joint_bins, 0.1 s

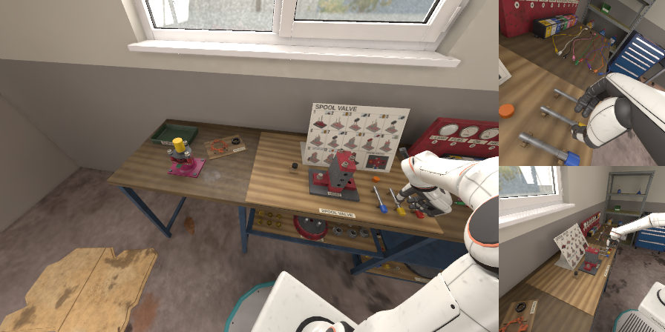R joints 3 19 106 -60 46 88, 682 -121 78, 15 7 -99, 42 -91 0, 28, tips 21 42 176, 34 91 178, 9 91 178, -14 57 94, -30 55 84. Torso joints 470. Base. Camera 7 202 687, 56 40 -73, 58 -82 0

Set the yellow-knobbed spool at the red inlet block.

127 131 126 128 127 130 52 128 128 128 128 128 128 128 128 128 128 128 128 128 128 128 128 128 128 128
